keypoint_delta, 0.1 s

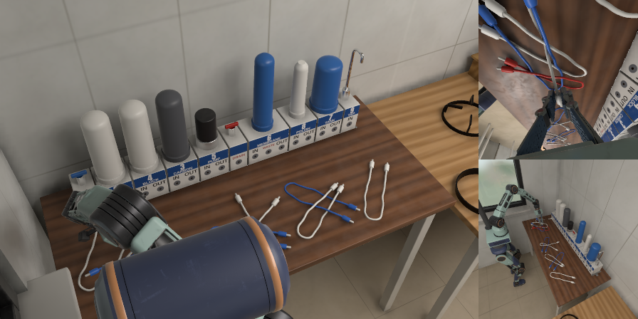R -286 1202 786, 38 89 24, -53 0 85, 14. Base. Camera 1298, -1 74 68, 100 1 0

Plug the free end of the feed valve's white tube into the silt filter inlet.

R497483504478502528486502500 B500500500
